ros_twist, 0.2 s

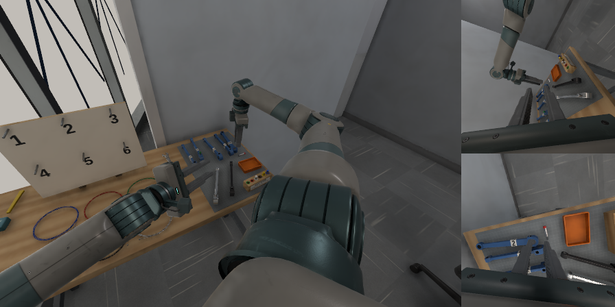R 411 -783 69, 6 0 -100, -56 83 -4, 27. L 360 -446 203, -5 -96 -29, -41 29 -87, 28. Camera 93 -81 626, 35 -69 -63, -89 -45 0

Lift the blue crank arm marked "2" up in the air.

right_twist: {linear: {x: 0.040, y: -0.023, z: -0.003}, angular: {x: 0.02, y: -0.11, z: -0.73}}
right_gripper: {position: 0.027}
left_twist: {linear: {x: 0.000, y: 0.000, z: 0.000}, angular: {x: 0.00, y: 0.00, z: 0.00}}
left_gripper: {position: 0.028}
